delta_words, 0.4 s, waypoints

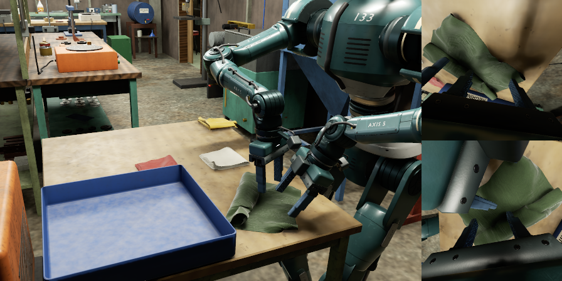R 161 462 876, 9 100 -2, -67 5 -74, 64. L 193 470 804, -48 87 9, 18 20 -96, 80. Base. Camera 518, 1 37 93, 100 -2 0

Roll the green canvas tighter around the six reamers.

R left 8 down 3 near 18 tipnear 2 ccw 17 tipright 1 L right 4 down 8 away 16 tipnear 7 cw 14 tipleft 9 B500500500
